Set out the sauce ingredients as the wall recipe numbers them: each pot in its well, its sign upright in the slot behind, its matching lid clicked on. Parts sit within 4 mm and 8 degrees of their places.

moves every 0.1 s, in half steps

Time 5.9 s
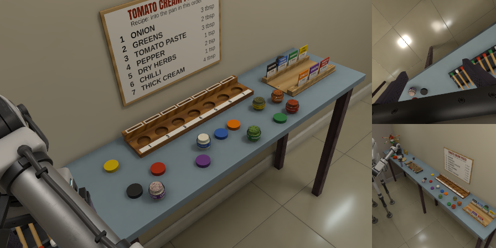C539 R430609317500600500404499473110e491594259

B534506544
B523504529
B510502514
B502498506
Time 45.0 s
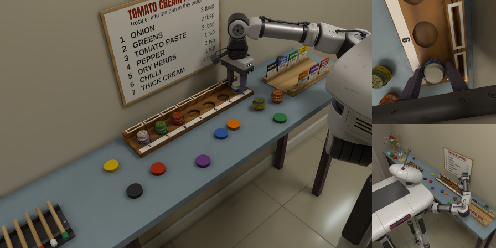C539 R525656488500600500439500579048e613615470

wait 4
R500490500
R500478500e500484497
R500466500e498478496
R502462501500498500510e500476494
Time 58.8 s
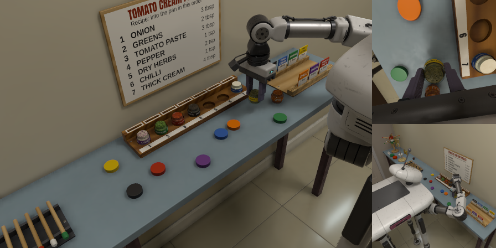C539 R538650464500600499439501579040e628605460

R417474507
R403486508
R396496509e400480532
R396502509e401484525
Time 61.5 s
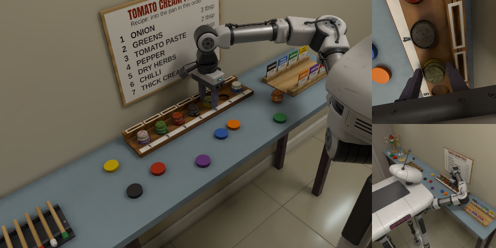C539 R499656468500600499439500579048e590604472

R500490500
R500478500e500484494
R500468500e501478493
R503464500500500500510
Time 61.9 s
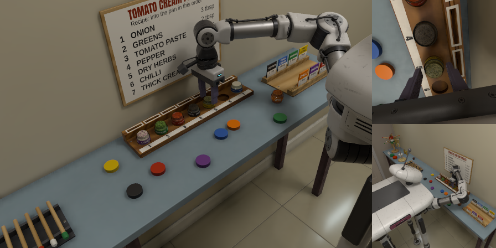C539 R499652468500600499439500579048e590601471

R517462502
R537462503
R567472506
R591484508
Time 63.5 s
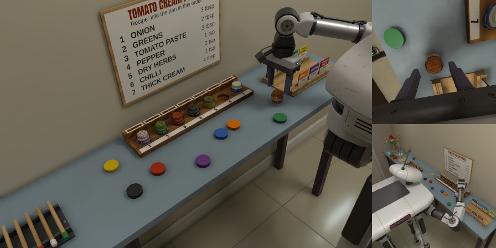C539 R559650473500600499439501579058e645611449

hold
hold
R499516502
R499532502
R498538499
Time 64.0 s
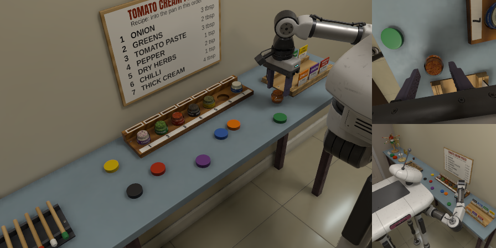C539 R559653473500600499439501579058e645612449

R498532499502500501460
R500522500502500501460
R502512501500500500460
hold
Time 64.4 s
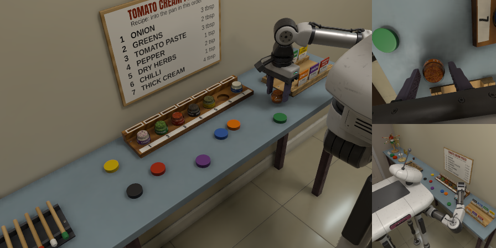C539 R559658473500600500439500579050e645615449

R500502500500500500460
R498500499500500500490
R500500500500500500490
R500500500500500500490e500492497
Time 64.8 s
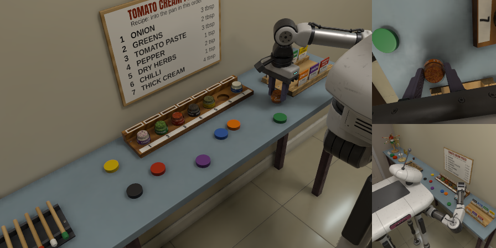C539 R559658473500600499439500579040e645615450

hold
hold
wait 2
R500494500
R499486502
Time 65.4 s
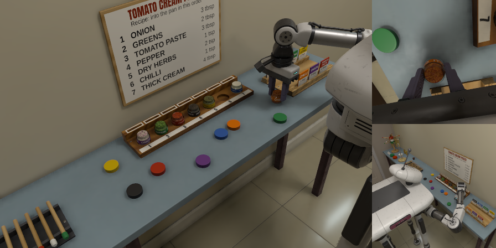C539 R559658473500600499439500579040e645614449

R494472500
R486458501
R465450504
R441450507
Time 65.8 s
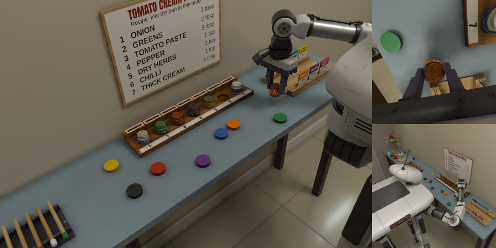C539 R555650474500600499439500579040e642610451

R417460509
R406472510
R400482511e409468545
R397486511e406470540
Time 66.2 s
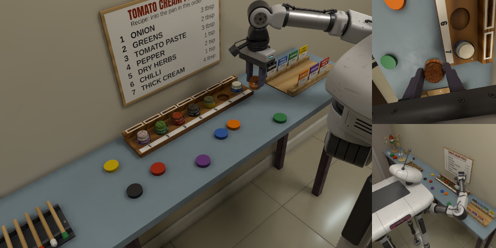C539 R537643475500600499439501579040e625603461

R397492511
R403502510
R423518509
R442532508
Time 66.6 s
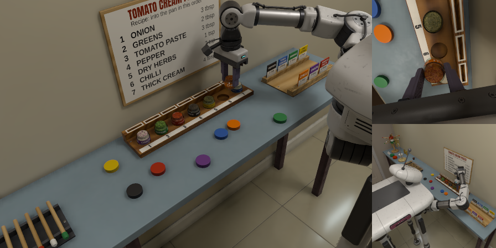C539 R517644477500600499439501579040e606600468

R466536505
R486530501
R498518499
R500506500
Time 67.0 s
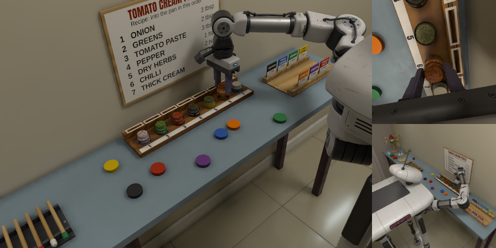C539 R513650478500600500439500579040e603603470

hold
hold
R500512500
R500524500
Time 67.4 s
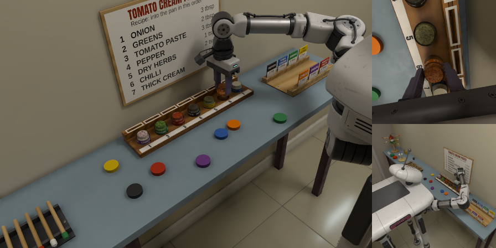C539 R512652478500600500439500579040e603604470

R500526500e502504501
R502518501
R501514498
R500512500500500500510
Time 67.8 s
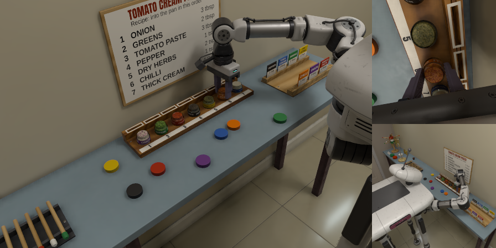C539 R513656478500600500439500579040e603605471

R500506500500500500508
hold
hold
hold
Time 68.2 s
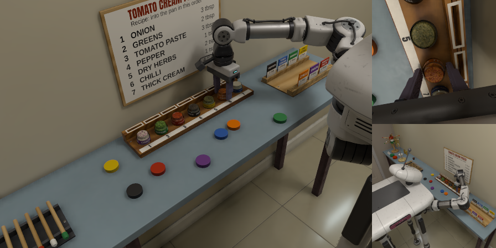C539 R513656478499600500439500579048e603605471

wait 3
R500490500
R500478500
R500468500
R502464501500500500479
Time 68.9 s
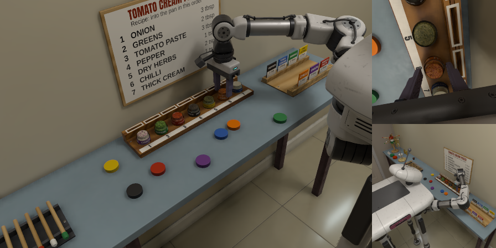C539 R513652478499600500439500579048e603604470

R516458512
R534456525498500499500
R559466542e541488483
R577478555498500499500
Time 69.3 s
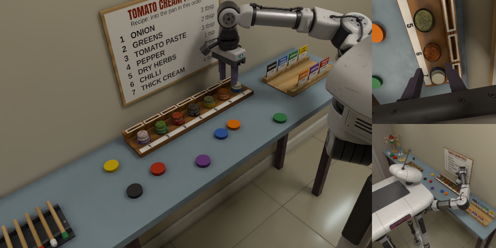C539 R519644483500600499439501579037e608601468

R590486561497500497500
R593492564
R592496565497500497500e553510480
R590496564e547506480
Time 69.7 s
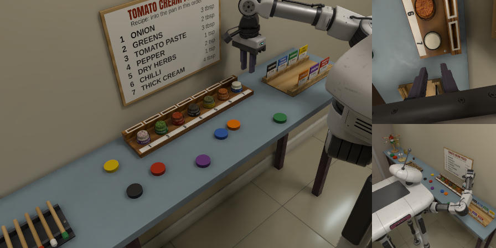C539 R538642496501600497439503579027e620604464

R590496564498500496500e540506482
R592496565e536508484
R592496565497500497500e530508484
R593496564e526490480
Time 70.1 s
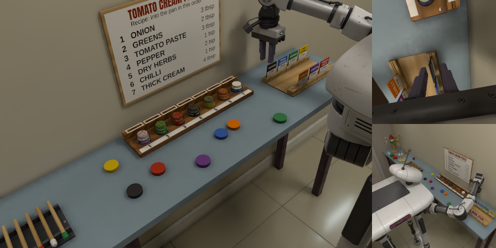C539 R557641510502600496439505579027e627605461

R592496562e519474479
R590494564500500497500e513484485
R585498561e507500495
R577506555498500499500e504508501
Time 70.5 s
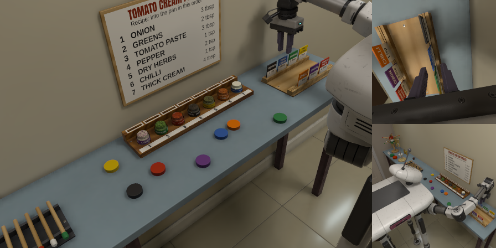C539 R576640523503600495439506579027e631603458

R556512539
R533514523
R512510511
hold
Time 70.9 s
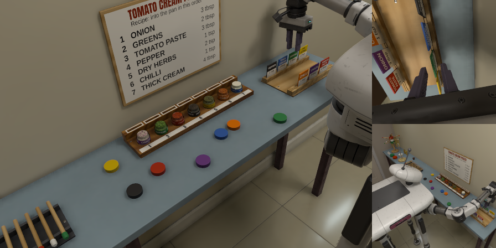C539 R585642529503600494439507579027e631605458

hold
hold
R501522498
R501540498500502500473
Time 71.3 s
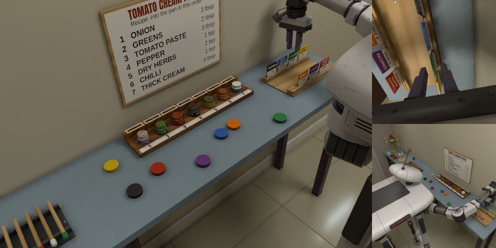C539 R585643529504600495439506579027e632605458

R501536498500502500500
R500516500
R500504500
hold
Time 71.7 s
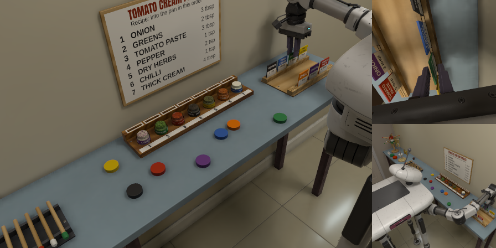C539 R585648528504600495440506580010e633608458

hold
hold
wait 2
R500490500500500500508
R499478502
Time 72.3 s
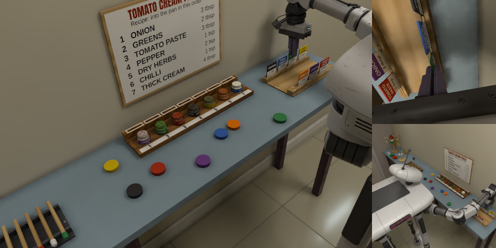C539 R585648528504600495440506580003e633608458

R499468502
R499462502e489476498
R497442500502500501500e486468498
R494424498503500503500e486464495
